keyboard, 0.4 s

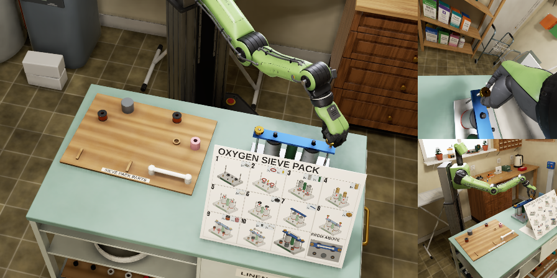R 426 1324 1088, 0 100 0, 63 1 -78, 13, tips 14 28 124, 15 67 125, 7 44 63, -10 43 56. Base. Camera 1500, 3 78 63, 100 -4 0

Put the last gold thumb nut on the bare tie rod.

> d2 q1 x13
